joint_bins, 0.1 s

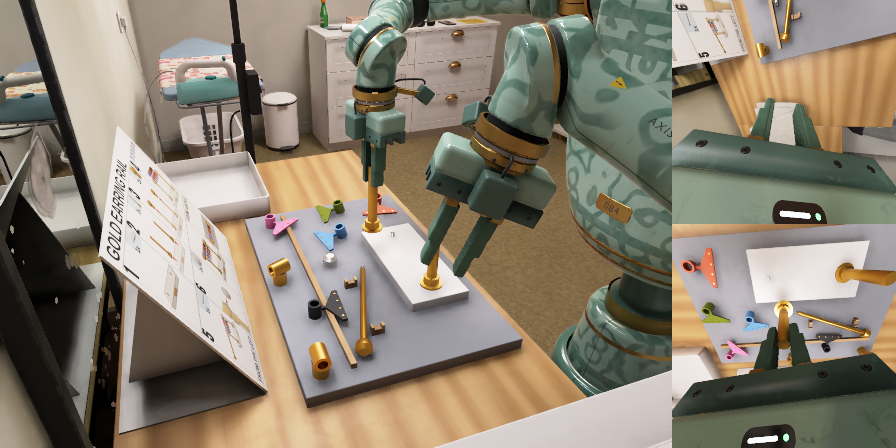R joints 82 53 -89 112 -131 102 -160, 423 -238 1026, 1 1 -100, -14 99 1, 16. L joints 65 27 -60 110 97 -124 -8, 481 89 1085, 32 -11 -94, -83 45 -34, 27. Torso joints 425. Base. Camera 732 465 1387, -28 -81 -51, -94 34 -2

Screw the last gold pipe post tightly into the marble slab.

124 136 127 138 125 124 132 20 128 128 128 128 128 128 128 62 128 128 128 128
